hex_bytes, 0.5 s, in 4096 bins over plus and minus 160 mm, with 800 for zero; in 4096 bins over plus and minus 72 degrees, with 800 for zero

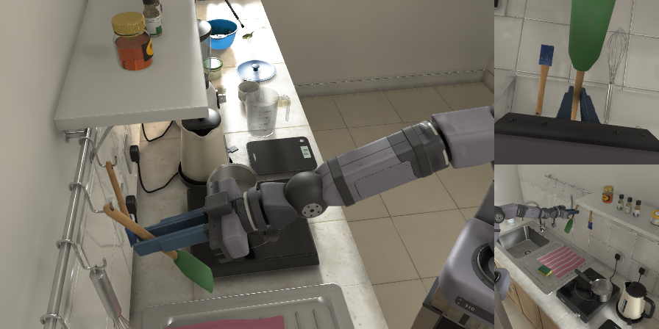R -172 583 445, -95 29 -10, 10 0 -99, 16. Camera 1026, -1 68 73, 100 1 0

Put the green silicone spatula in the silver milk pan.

7948016967FD9FA806FFF
